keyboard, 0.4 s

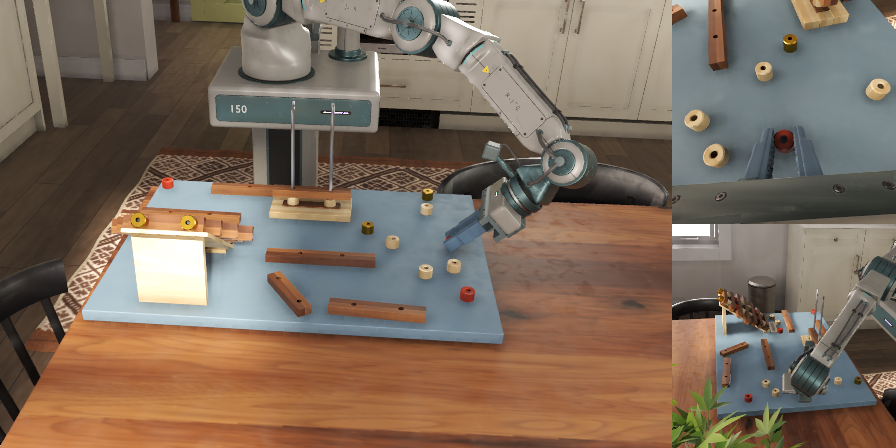R 212 604 1061, -70 70 16, 22 -1 98, 19. Camera 1402, 1 48 88, 100 -3 0

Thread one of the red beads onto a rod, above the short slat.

> a45 r33 w13 e12 x19
